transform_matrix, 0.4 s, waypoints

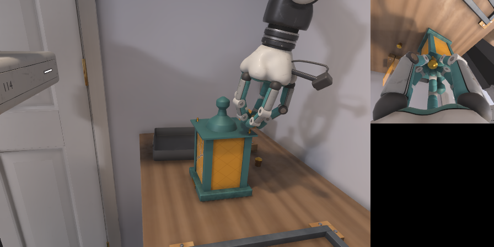R 597 -32 184, -15 14 -98, -90 40 20, 7, tips 0 -18 147, 16 3 143, 8 8 143, -2 6 142, -8 -2 143. Base. Camera 369 -463 342, 19 92 -34, 98 -19 1
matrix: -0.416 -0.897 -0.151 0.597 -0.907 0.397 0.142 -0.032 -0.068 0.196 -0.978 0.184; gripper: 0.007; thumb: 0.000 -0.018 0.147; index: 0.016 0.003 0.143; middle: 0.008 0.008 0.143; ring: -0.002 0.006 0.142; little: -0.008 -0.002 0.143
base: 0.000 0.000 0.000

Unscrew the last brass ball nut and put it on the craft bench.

matrix: -0.424 -0.894 -0.143 0.603 -0.903 0.406 0.141 -0.034 -0.068 0.189 -0.980 0.192; gripper: 0.000; thumb: -0.001 -0.003 0.139; index: 0.006 -0.002 0.139; middle: 0.005 -0.003 0.138; ring: 0.000 0.002 0.139; little: -0.003 -0.003 0.140
